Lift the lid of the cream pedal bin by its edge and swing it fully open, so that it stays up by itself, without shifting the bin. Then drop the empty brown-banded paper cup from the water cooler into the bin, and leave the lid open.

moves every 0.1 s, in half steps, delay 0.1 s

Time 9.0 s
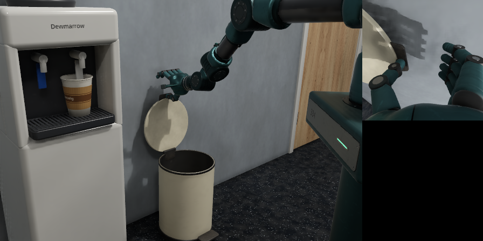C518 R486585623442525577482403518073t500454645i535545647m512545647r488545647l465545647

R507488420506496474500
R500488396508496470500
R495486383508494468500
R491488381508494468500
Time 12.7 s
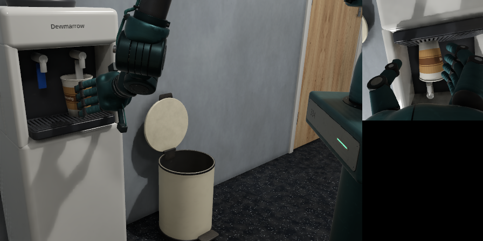C518 R442566484443544569421491440085t500448645i535551646m512551646r488551646l465551646

R442500535520492493500
R452498537518492493500
R462496536516494495500
R468498536514496495500
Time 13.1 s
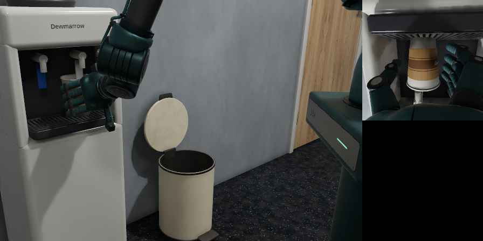C518 R432565491442538572423503436085t500448645i535551646m512551646r488551646l465551646

R474500532512496497500
R480500527510496497500
R489500517
hold
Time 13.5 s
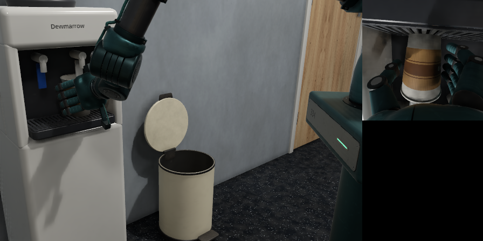C518 R427565497441534573425510435085t500448645i535551646m512551646r488551646l465551646

R500500502
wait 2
Rt500509500i500494500m500494500r500494500l500494500
hold
Rt500509500i500494500m500494500r500494500l500494500
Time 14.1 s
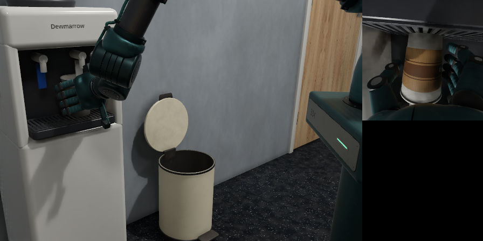C518 R427565497441534573425510435083t500449645i535550646m512550646r488550646l465550646

Rt500508500i500494500m500494500r500494500l500494500
Rt500508500i500494500m500494500r500494500l500494500
Rt500508500i500494500m500494500r500494500l500494500
Rt500509500i500494500m500494500r500494500l500494500
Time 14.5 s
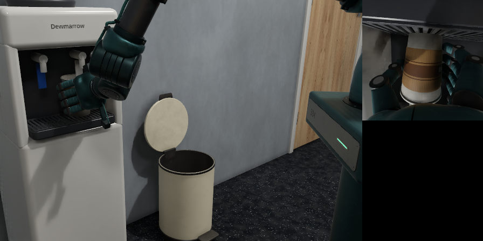C518 R427565497441534573425510435070t500455645i535542646m512544647r488544647l465543646

Ri500494500
Rt500510500
hold
Rt500509499
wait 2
R508496498498506492500
R516490497495512482500
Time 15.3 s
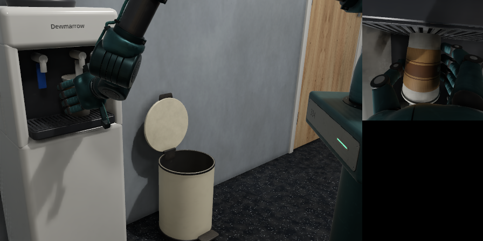C518 R427565497441534573425510435065t500458645i535539647m512541647r488541647l465540647

R520486495492518473500
R522486499490520467500
R520488497486516465500
R516492497484514465500
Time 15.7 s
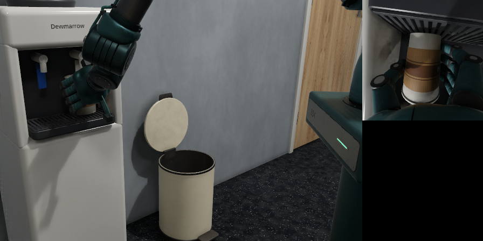C518 R432563497458548577421521443064t500459645i535539647m512541647r488541647l465539647

R512492497484510465500
R508496496482508463500
R510494497480506465500
R512496495478506465500
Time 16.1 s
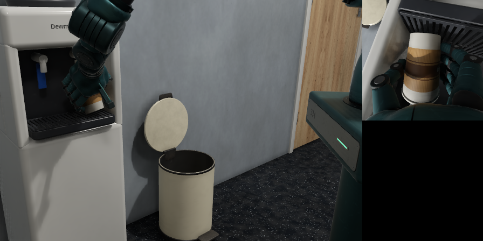C518 R435562496476564573424534445063t500459645i535539647m512540647r488540647l465539647

R517500489476504466500
R519502481472500472500
R526502471469498480500
R532502466469498486500
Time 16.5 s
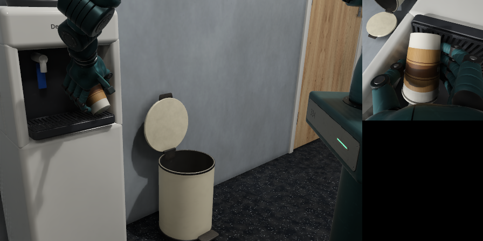C518 R439562493492579561431540439063t500459645i535539647m512540647r488540647l465539647

R541504456474498494500
R547504451478498501500
R551502445484498505500
R557502447488500507500
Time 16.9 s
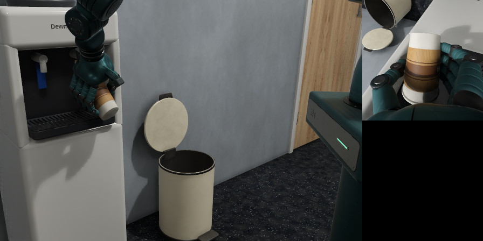C518 R446563485494588548434533433063t500459645i535539647m512540647r488540647l465539647

R567506448491500510500
R579512459493504510500
R587530489494508506500
R591546524494510502500
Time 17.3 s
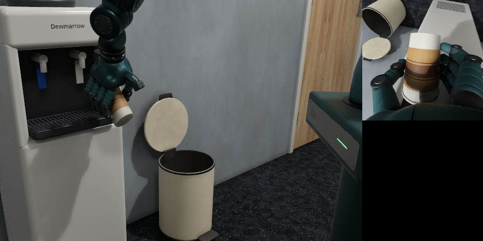C518 R459564475489590542432524431063t500459645i535539647m512540647r488540647l465539647

R587558553496510500500
R578560569496510498500
R565562580496512500500
R555562585498510500500
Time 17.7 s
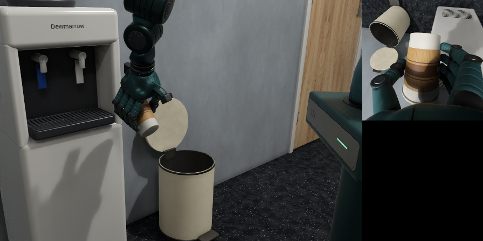C518 R475575483491591540427522435063t500459645i535539647m512540647r488540647l465539647

R545562589500510502500
R536560594498510502500
R530558600498510504500
R524558602500508504500
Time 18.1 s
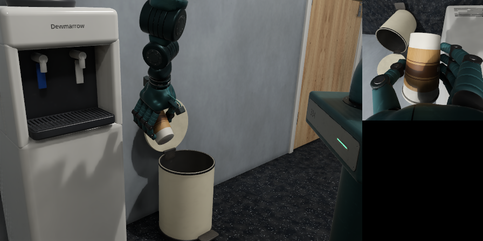C518 R485587501494592539422520441063t500459645i535539647m512540647r488540647l465539647

R520558601502508504500
R520558601502508504500
R522556602502506506500
R522556602502506506500
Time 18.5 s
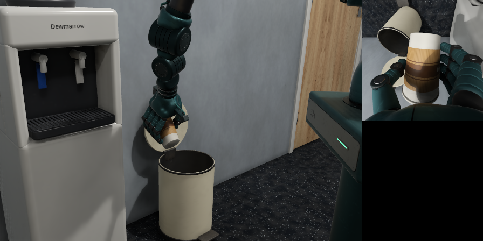C518 R489599521494592540418518445063t500459645i535539647m512540647r488540647l465539647

R524558604502508506500
R524558602502508506500
R526558600502506506500
R526558600502506508500
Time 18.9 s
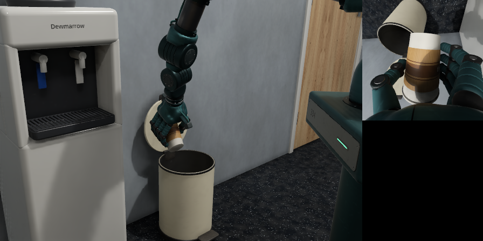C518 R494610542493591541415516450063t500459645i535539647m512540647r488540647l465539647

R526560598502506508500
R528558600502506508500
R528558600501506510500
R530558600503508510500
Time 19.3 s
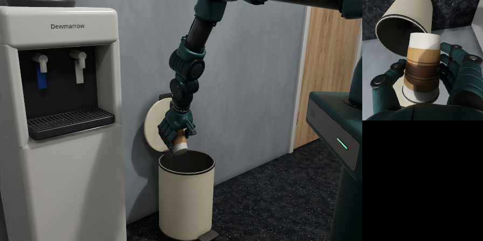C518 R500624564490590542412511454063t500459645i535539647m512540647r488540647l465539647

R530560598503506510500
R530560598503506510500
R530564596505506510500
R529570584505506510500
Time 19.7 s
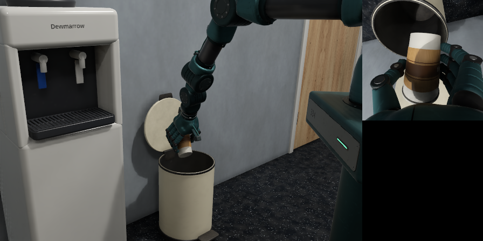C518 R505634582486589543409507458063t500459645i535539647m512540647r488540647l465539647

R524570564503504510500
R517562543503504510500
R507538520
R500516506
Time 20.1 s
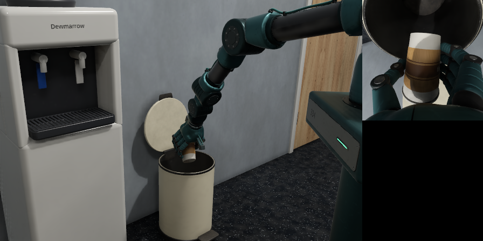C518 R510648596482587546408501462063t500459645i535539647m512540647r488540647l465539647

hold
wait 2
R500500500
Rt500505500i500497500m500498500r500498500l500498500
R500498500t500502500i500499500m500499500r500499500l500499500
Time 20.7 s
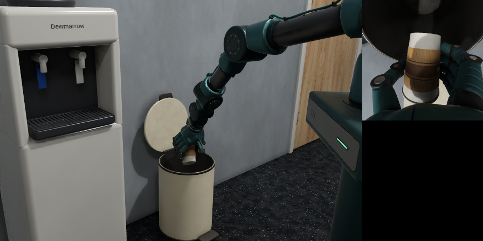C518 R510649597482587546408501462063t500459645i535539647m512540647r488540647l465539647

R500496500t500499500i500501500m500501500r500501500l500501500
R500492500
R500490498t500499500i500501500m500501500r500501500l500501500
R500488498t500499500i500501500m500502500r500502500l500502500
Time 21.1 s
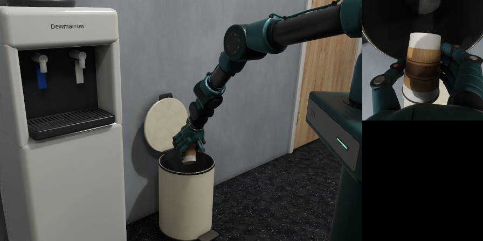C518 R510648596482587546408501462066t500458645i535540647m512541647r488541647l465540647

R502488498t500497500i500503500m500503500r500503500l500503500
R502478498t500492500i500507500m500506500r500506500l500507500
R506466494t500488499i500510500m500509500r500509500l500509500
R511440489t500488500i500511500m500511500r500511500l500511500
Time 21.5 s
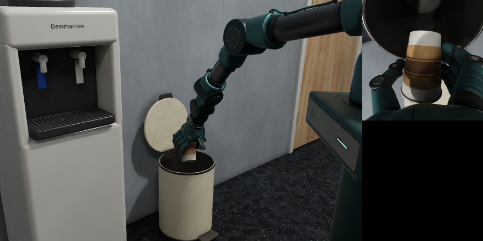C518 R510644596481586547408501462077t500452645i535546647m512547647r488548647l465546647

R517422479t500488500i500511500m500512500r500511500l500511500
R526406470t500487500i500511500m500511500r500511500l500512500
R534402460t500488500i500511500m500511500r500511500l500512500
R543404452t500487500i500512500m500511500r500510500l500511500
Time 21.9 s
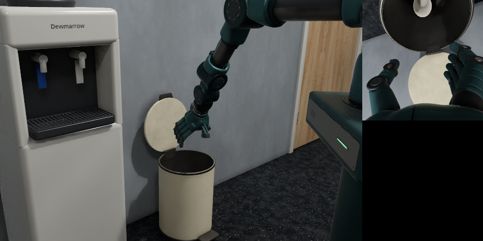C518 R514629591481586547408501462101t500441645i535558647m512560647r488560647l465559647

R547410445t500488500i500511500m500511500r500511500l500511500
R552416439t500488499i500510499r500506500l500510499
R552424439m500504499r500505499
R545442449m500502500r500503500l500502500
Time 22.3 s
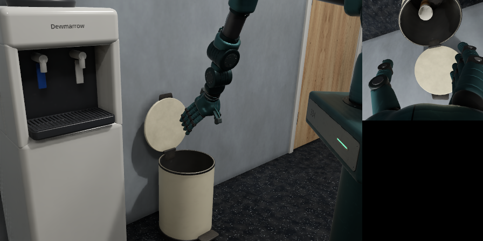C518 R524611580481586547408501462126t500427645i535573647m512573647r488571647l465573647

R532464464
R517482481
hold
hold
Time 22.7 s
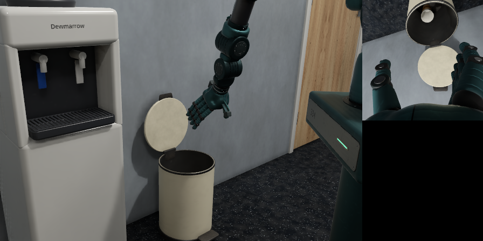C518 R529604574481587547408501462126t500424644i535574646m512574647r488575647l465574647

hold
hold
hold
hold
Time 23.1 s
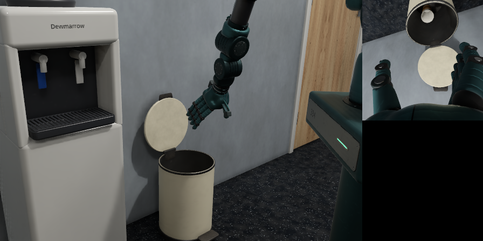C518 R529604574482587546408501462126t500424644i535574646m512574647r488574647l465574647

hold
hold
hold
hold
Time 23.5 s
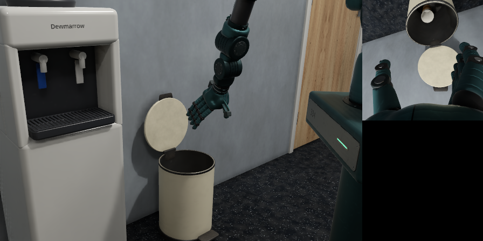C518 R529604574482587546408501462126t500424644i535574646m512574647r488574647l465574647

done
